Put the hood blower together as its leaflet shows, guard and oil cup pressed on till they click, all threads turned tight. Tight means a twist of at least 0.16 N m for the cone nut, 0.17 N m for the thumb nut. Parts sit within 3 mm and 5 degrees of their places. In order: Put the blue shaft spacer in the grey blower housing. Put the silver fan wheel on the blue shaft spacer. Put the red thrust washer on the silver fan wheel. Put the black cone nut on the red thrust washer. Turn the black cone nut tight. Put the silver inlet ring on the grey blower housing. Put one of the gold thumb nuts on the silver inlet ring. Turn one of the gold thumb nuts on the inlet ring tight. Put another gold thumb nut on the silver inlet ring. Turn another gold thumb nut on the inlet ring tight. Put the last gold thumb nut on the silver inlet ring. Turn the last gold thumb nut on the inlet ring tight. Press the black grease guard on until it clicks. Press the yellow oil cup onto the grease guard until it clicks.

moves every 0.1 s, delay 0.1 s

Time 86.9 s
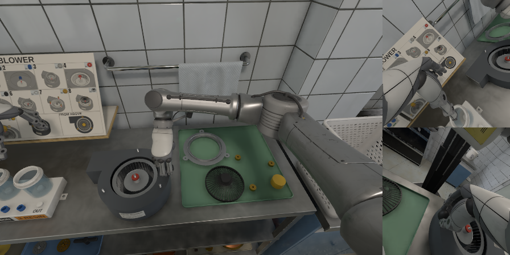C544 R476637342501600499492499400022t515531634i526570635m507568635r489547560e556574337 L379598339500600500474500404104t509510633i525388635m506387635r489387631e346529232

R452497492t501521493e449498494
R456497492t501521494
R463497493t500521494i498490497
R474499495t500521494
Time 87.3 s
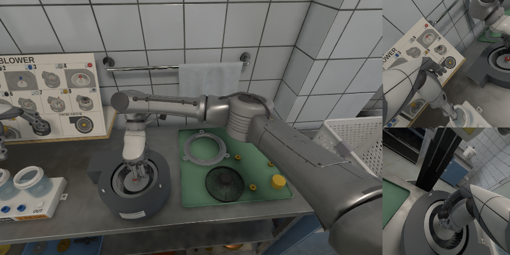C544 R458637339501600499492499400021t515531634i526570635m507568635r489547560e535574334 L379598339500600500474500404104t509510633i525388635m506387635r489387631e347529232

R483501497t500521494
R492502498t500521494
R498500498t500521493
R501499499t500521493
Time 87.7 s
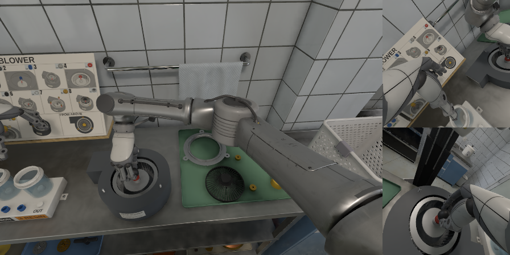C544 R449637338500600499492499400022t515531635i526570635m507568635r489547560e526574332 L379598339500600500474500404104t509510633i525388635m506387635r489387631e347529232

Rt500521493
Rt500521494
R501501499t500521494
R500503500500499500500t500521494
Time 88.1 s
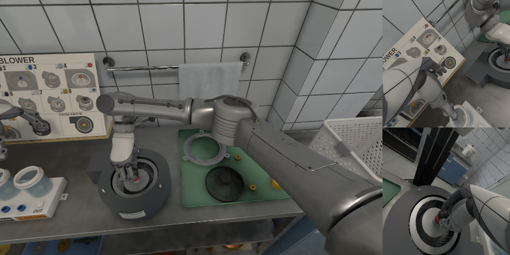C544 R448637338500600500492500400022t515531634i526570635m507568635r489547560e526574332 L379598339500600500474500404104t509510633i525388635m506387635r489387631e347529232

R500505500t500521494
R500506499t500521494
R501506499t500521494
R501505499t500521494
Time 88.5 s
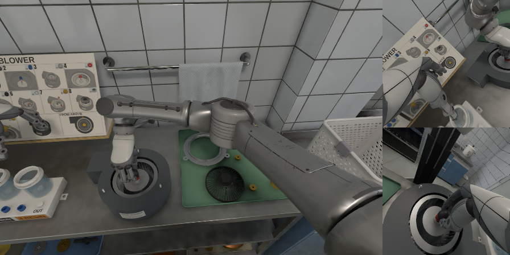C544 R448640338500600499493499400022t515531634i526570635m507568635r489547560e524575331 L379598339500600500474500404104t509510633i525388635m506387635r489387631e347529232

R501504499t500521493
Rt500521493
Rt500521493
Rt500521493
Rt500521493
R501500499500513500500t500520494
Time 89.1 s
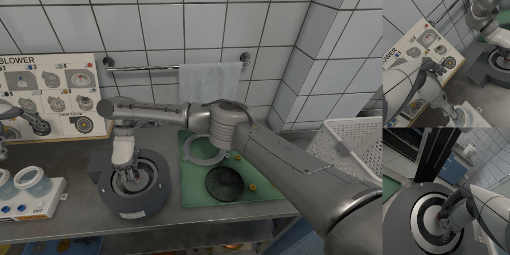C544 R448642339500600499493499400022t515531634i526570635m507567635r489547560e524576330 L379598339500600500474500404104t509510633i525388635m506387635r489387631e346529232

R501500499501535500500t500520495m500491497e537505511
R502500500501550500500t500519495
R502499500500555501500t500519494i498491497m500492497
R502500501500554501500t500519495i498491498e553503506
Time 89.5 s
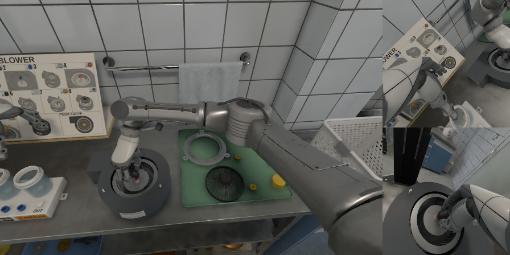C544 R448641339501600501451501413022t515531634i526569635m507568635r489547560e538577334 L379598339500600501474501404104t509510633i525388635m506387635r489387631e347529232

R503500500500552501500t499519495
R503500500500551501500t499518495e537514497
R502501499500550502500t499518495
R502500498500550502500t499518495
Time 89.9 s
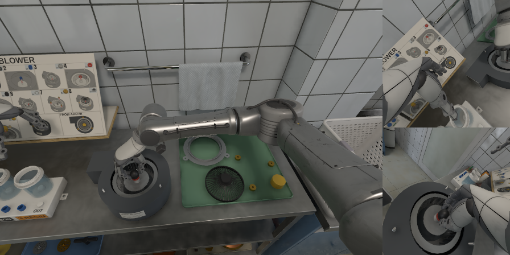C544 R448641339502600500406502465022t515531634i526570635m507568636r489547560e557580335 L379598339500600501474501403104t509510633i525388635m506387635r489387631e346529232

R502500498501552501500t499518495m499491497e503548480
R502500498501555501500t499518495
R502500498501556501500t499518495
R502500498501550500500t499512497i499493498m500494498
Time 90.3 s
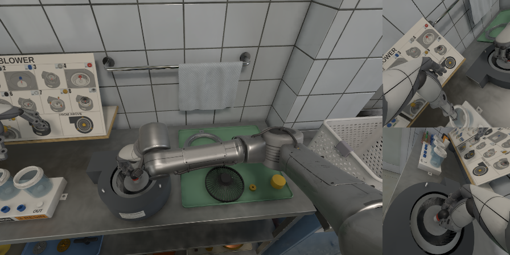C544 R449641339500600499413501549022t515531635i526570636m507568636r489547560e559599327 L379598339500600500474500404104t509510633i525388635m506387635r489387631e346529232

R501500499501530499500t500504499i500498499m500498499
Rt500499500i500501500m500501500
R501499499
R501499498500494500500i500501500m500501500
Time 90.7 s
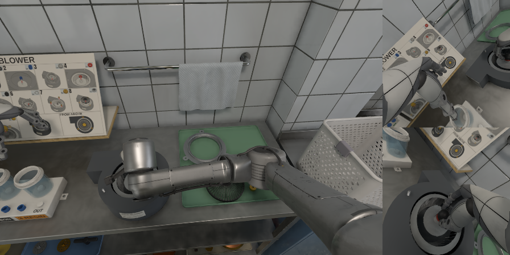C544 R449641339500600499445500583024t515529635i526570635m507569636r489547560e551608322 L379598339500600500474500404104t509510633i525388635m506387635r489387631e347529232

R500499498500474500500t500499500i500501500m500501500e518483512
R500498499500455500500t500497500i500503500m500504500
R501497499499447501500t499494499i500506500m500507499r500498503
R502497499499446501500t499496499i499504500r500497507
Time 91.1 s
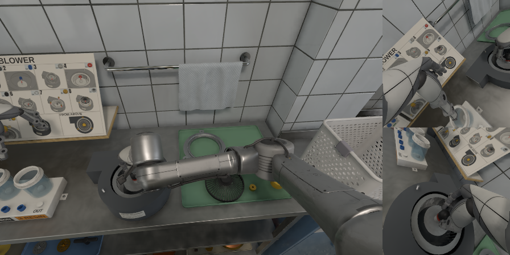C544 R448642339501600500419501558028t515528635i526573636m507572636r489547560e557601326 L379598339500600500474500404104t509510633i525388635m506387635r489387631e346529232

R501497500499448501500t500498500m500503500r500497507
R501497501499450501500t500501500r500499506
R501497501499451501500i500499500m500499500r500500504
R500497500498451501500r500500503
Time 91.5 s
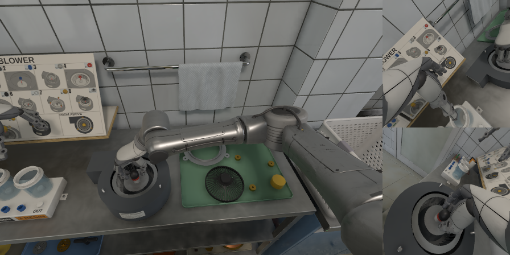C544 R448642339502600501401502483036t514524634i525577636m507577635r489543568e559580335 L379598339500600500474500403104t509510633i525388635m506387635r489387631e346529232

R500497499498449501500
R500498498498447501500i500499500r500500501
R500499497499446500500t501504500i500496500m500496500
R500500497500446499500i500495500m500495500
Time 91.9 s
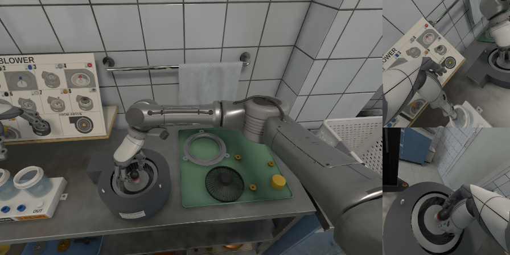C544 R448641339499600500441500419035t514525634i525576636m507576635r489543571e542576335 L379598339500600500474500404104t509510633i525388635m506387635r489387631e346529232

R500499497499461499500t501504500i500495500m500495500
R501498497499483499500t501504500i500494500m500495500
Rt500499500i500499500m500495500
R503499499501499499500m500495500
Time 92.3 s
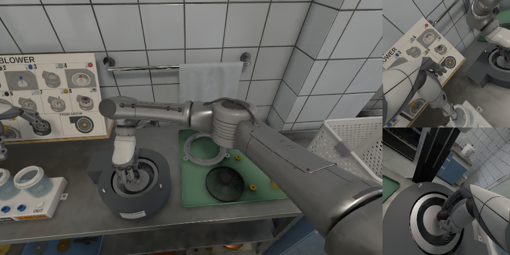C544 R448642338499600499491499400026t515528634i526571636m507571635r489544571e526575331 L379598339500600500474500403104t509510633i525388635m506387635r489387631e347529232

Rt500502500i500497500m500499500
Rt501509499i499494499m500497499r500500499
R501499499500501500500t501515497i499491498m500494497r500500497
R501500500500517500500t501515496e514501505
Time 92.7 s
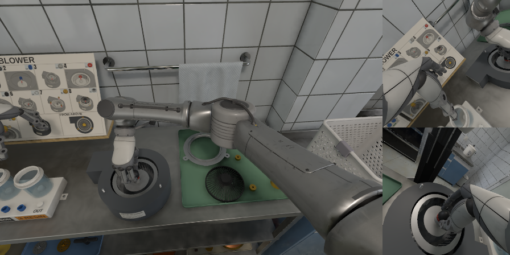C544 R448642338500600500493500400024t515528634i526569636m507568636r489544571e525575331 L379598339500600500474500404104t509510633i525388635m506387635r489387631e347529232

R501500500500539500500t501512497r500500497
R502499500500551500500t501513496r500500497
R502500500500555500500t501515496i498491497m499493497r500500497e556503509
R502500500501553501500t501516496i498490497m499492497r500500497
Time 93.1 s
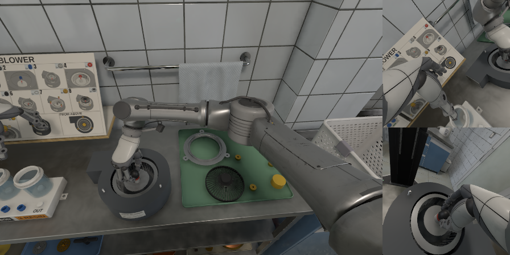C544 R448641339501600500448500415022t515530634i526569636m507568635r489544567e539576335 L379598339500600501474501404104t509510633i525388635m506387635r489387631e347529232

R502500500501550501500t501516495r500501497
R502500500500548501500t501516495r500501497e534514497
R502500499500548502500t501516495r500501497
R502500498501549502500t501516496i498489497
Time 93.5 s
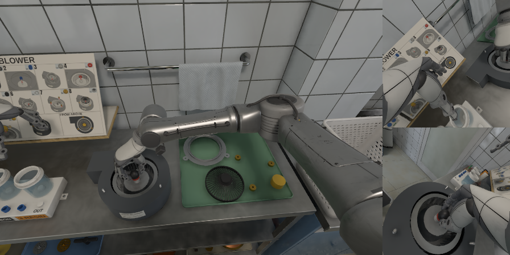C544 R448642339502600500403502475022t515531634i526569636m506568635r489544563e557577336 L379598339500600501474501404104t509510633i525388635m506387635r489387631e346529232

R502499498501551501500t501516496r500501498
R502499498501554501500t501516496
R501499499501555500500t501515495r500502499
R501499499501550500500t500511497i499492498m500495498r500501500
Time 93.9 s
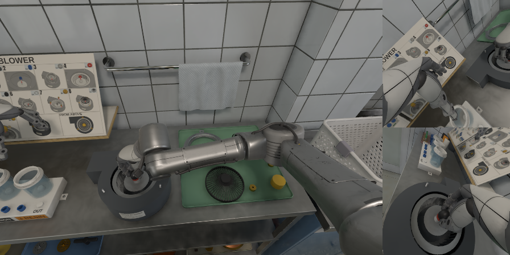C544 R448642339500600499413501550022t515531634i526569636m506568635r489546560e560596329 L379598339500600500474500404104t509510633i525388635m506387635r489387631e346529232

R501499498501530500500t500503499i500498499m500499499r500499500
Rt500501500i500501500m500501500
R502499499501500499500t500499500
R502498499501494499500i499501500m500501500
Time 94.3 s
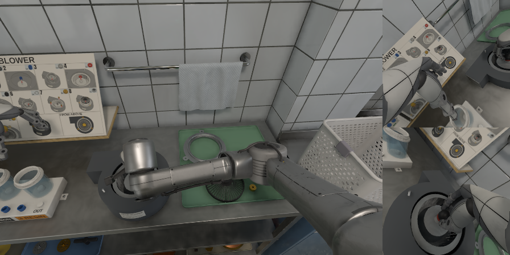C544 R449642339499600499445501583023t515530634i527570636m506569635r489546560e552605323 L379598339500600500474500404104t509510633i525388635m506387635r489387631e347529232

R501498499500475500500t500499500i500501500
R500498499500455500500t500497500i500503500m500503500e527470518
R501497500500446501500t499495500i500506500m500506500r500499504
R502497500499446501500m501506500r500499506
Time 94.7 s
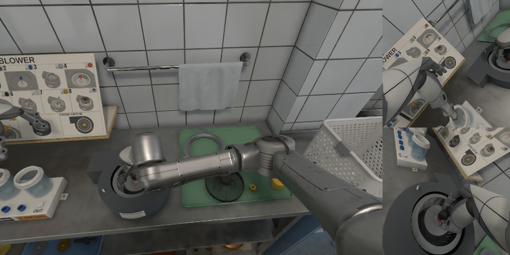C544 R449642339501600499425501566027t515528634i526572636m506571635r489545560e558599328 L379598339500600501474501404104t509510633i525388635m506387635r489387631e347529232

R501497499499449501500t500498500i499502499m501503500r500499508
R500497500499452501500t500501500r500499506
R500497501499454501500t500501500r500500504e478469509
R500497500499454501500r500500503
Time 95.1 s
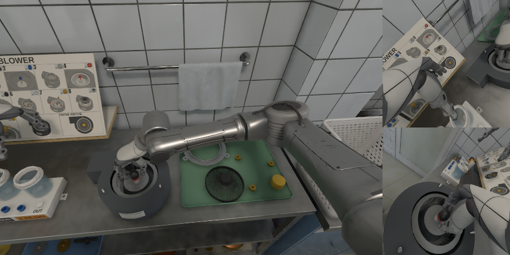C544 R448642339502600501401502484036t514524634i525576635m507576635r489543568e559577336 L379598339500600500474500403104t509510633i525388635m506387635r489387631e346529232

R501498499498451501500
R500498498498448500500
R500499497499445500500t500503500i500497500m500497500
R500500497499445500500t501505500i500496500m500495500
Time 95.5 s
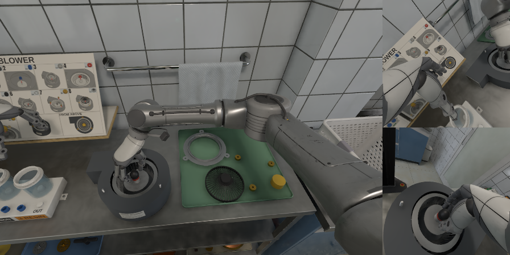C544 R449641339500600501430500429035t514525634i525576635m507576635r489543571e544575336 L379598339500600500474500404104t509510633i525388635m506387635r489387631e346529232

R500499497499457499500i500496500m500495500e445493485
R500499497500479499500t501504500i500496500m500495500
Rt500499500i500496500m500495500
R503499498500499499500i500496500m500495500
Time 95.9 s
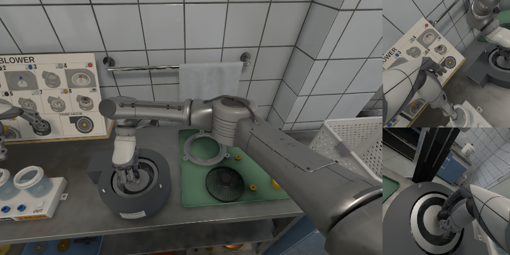C544 R448642339499600499492499400026t515529634i525572635m507571635r489543571e526574331 L379598339500600500474500403104t509510633i525388635m506387635r489387631e347529232

Rt500502500i501500500m500499500
Rt501510498i500498499m500498498r500500499
Rt502516496i499496498m500495497r500500497
R501500499501512500500t502519495i499492498m499493497
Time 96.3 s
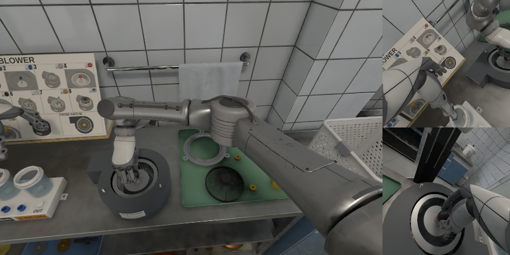C544 R448642338500600499493499400025t515528634i526570635m507569636r489543571e524574331 L379598339500600500474500404104t509510633i525388635m506387635r489387631e347529232

R501499499501534500500t501517495r500500497
R502499499500550500500t501517495m499492497r500500497e552505513
R503499500500555501500t501517495r500500497
R502499500500553501500t501516496r500500497
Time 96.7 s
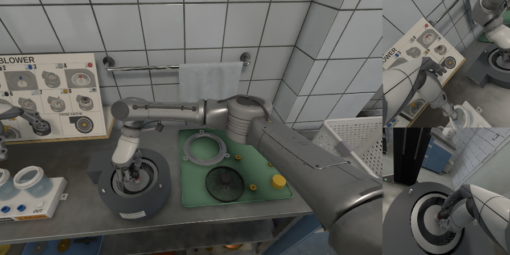C544 R448642339501600500451501413022t515531634i526570635m506568635r489544567e538575335 L380598339500600500474500404104t509510633i525388635m506387635r489387631e347529232

R502499499500549501500t501516496i498492498r500501497
R502500499500547501500t501516496r500501497e534508499
R502500498500547501500t501516495r500501497e529539489
R502500498501549501500t501516495e520557481
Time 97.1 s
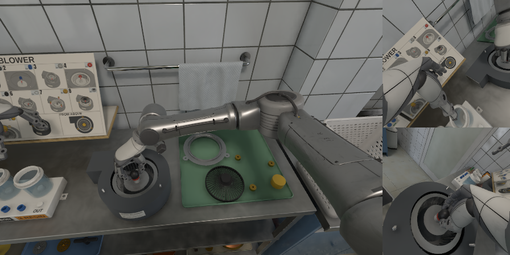C544 R448642339502600500407502463022t515531634i526570635m506568635r489544564e556575337 L379598339500600501474501403104t509510633i525388635m506387635r489387631e346528232

R502499498501552501500t501516495r500501498
R501499498501554501500t500516495
R501500498502555500500t500515495i499491497r500502499
R501499498502553500500t500512497i499493498m500494498e468531481
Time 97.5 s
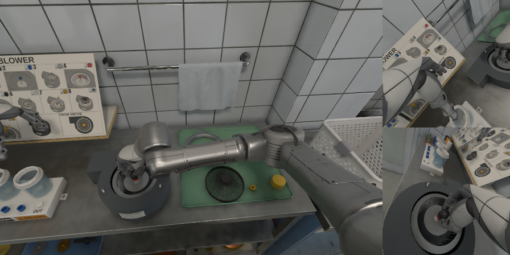C544 R448642339501600498411501545022t515531634i526570635m506568635r489545561e560597328 L379598339500600500474500404104t509510633i525388635m506387635r489387631e346529232

R501499498501534500500t500505499i499497499m500498499r500500501
R501499499501512499500t500500501i500501500m500501500r500499501e488501499
Rt500499500
R501498499501497499500i500501500m500501500
